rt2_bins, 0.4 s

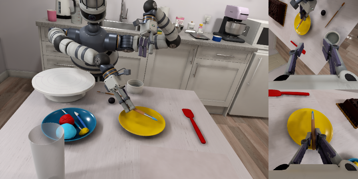R 613 230 857, 52 58 -63, 85 -45 28, 11. L 376 299 1026, 55 -1 -84, -76 -41 -49, 60. Camera 1282 155 1297, -88 11 -47, 5 99 13

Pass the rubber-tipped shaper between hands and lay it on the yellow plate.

0 131 129 123 128 128 128 242 128 128 128 128 128 128 127
